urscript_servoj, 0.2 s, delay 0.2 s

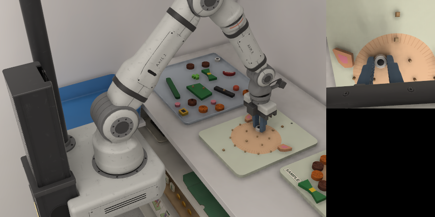R joints 2 36 113 2 25 -10, 570 -13 872, 11 1 -99, 11 -99 0, 22. Torso joints 521. Base. Camera -240 -937 1808, 35 73 -58, 89 -45 -3
servoj([0.0324, 0.6281, 1.9792, 0.0364, 0.4288, -0.1700])
rq_move(203)
set_torso([0.521])
set_base([0.000, 0.000, 0.0000])

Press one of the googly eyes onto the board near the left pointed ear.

servoj([0.0333, 0.6563, 1.9764, 0.0398, 0.4059, -0.1745])
rq_move(255)
set_base([0.000, 0.000, -0.0004])
